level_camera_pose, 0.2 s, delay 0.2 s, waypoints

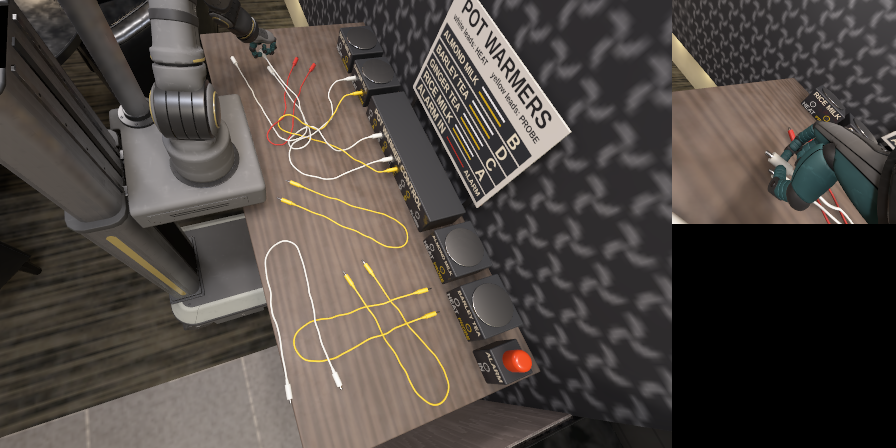R -108 730 872, -5 99 9, 88 0 47, 1, tips 14 29 90, 15 47 91, 5 38 53. Base. Camera 1591, 14 90 41, 99 -16 0
R473682468495599509588500547001t500500500i500500500m500500500 B500500500

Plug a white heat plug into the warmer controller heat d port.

R488676448500599510600500503000t502515491i503485490m500500499
